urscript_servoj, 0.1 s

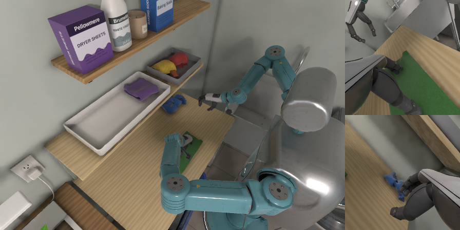R joints 124 48 -133 136 -157 63 -76, 494 -184 977, 31 0 -95, 94 14 31, 42, tips 15 18 124, 21 76 125, 4 76 125. L joints 99 38 -112 100 114 -39 -44, 458 85 885, 0 0 -100, 0 100 0, 95, tips 15 8 124, 21 -102 126, 4 -102 125. Torso joints 288. Base. Camera 229 590 1787, 36 -56 -75, -82 -57 3
servoj([2.1690, 0.8425, -2.3225, 2.3662, -2.7324, 1.1069, -1.3247]) # right
rq_move(142) # right
set_thumb([0.015, 0.018, 0.124]) # right
set_index([0.021, 0.076, 0.125]) # right
set_middle([0.004, 0.076, 0.125]) # right
servoj([1.7322, 0.6628, -1.9488, 1.7386, 1.9904, -0.6730, -0.7763]) # left
rq_move(2) # left
set_thumb([0.015, 0.008, 0.124]) # left
set_index([0.021, -0.102, 0.126]) # left
set_middle([0.004, -0.102, 0.125]) # left
set_torso([0.288])
set_base([0.000, 0.000, 0.0000])

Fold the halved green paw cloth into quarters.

set_index([0.021, 0.075, 0.125]) # right
servoj([1.7252, 0.6613, -1.9492, 1.7352, 1.9869, -0.6694, -0.7789]) # left
rq_move(1) # left
set_thumb([0.015, 0.008, 0.125]) # left
